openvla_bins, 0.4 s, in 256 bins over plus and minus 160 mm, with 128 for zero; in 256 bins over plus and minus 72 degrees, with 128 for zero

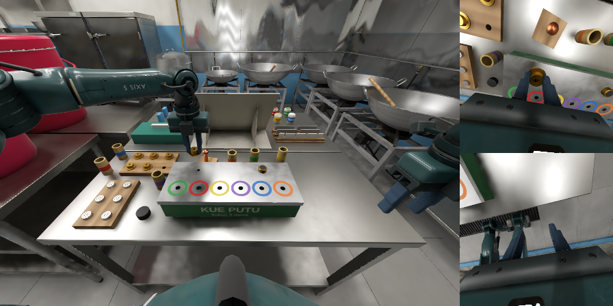R 344 106 307, 0 79 61, 100 1 -1, 50. L -118 -15 507, -1 79 62, 100 1 -1, 26. Base. Head 1 38. Camera 468, 0 -79 -62

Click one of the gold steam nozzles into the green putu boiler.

128 128 128 128 128 128 116 201 142 103 128 128 128 0 128 128 128 128 128
